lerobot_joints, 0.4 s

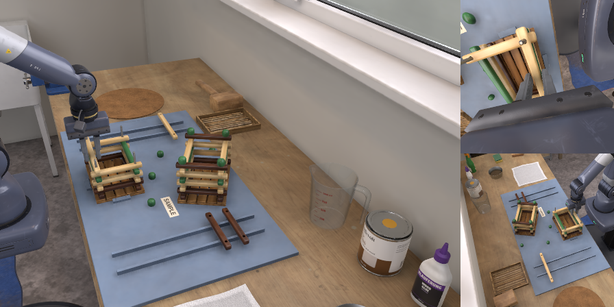R joints -10 7 120 0 52 -81, 326 46 120, 0 1 -100, -100 0 0, 22. Torso joints 531. Base. Camera 237 -1071 794, 36 77 -53, 91 -41 2
{"j1.pos": -9.7, "j2.pos": 6.6, "j3.pos": 120.5, "j4.pos": 0.4, "j5.pos": 52.3, "j6.pos": -80.8, "grip.pos": 20, "t1.pos": 530.7, "forward.pos": 0.0, "left.pos": 0.0, "turn_left.pos": 0.0}

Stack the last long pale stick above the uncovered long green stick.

{"j1.pos": -10.0, "j2.pos": 5.4, "j3.pos": 120.1, "j4.pos": 0.1, "j5.pos": 53.5, "j6.pos": -80.2, "grip.pos": 31, "t1.pos": 530.8, "forward.pos": 0.0, "left.pos": 0.2, "turn_left.pos": 0.0}
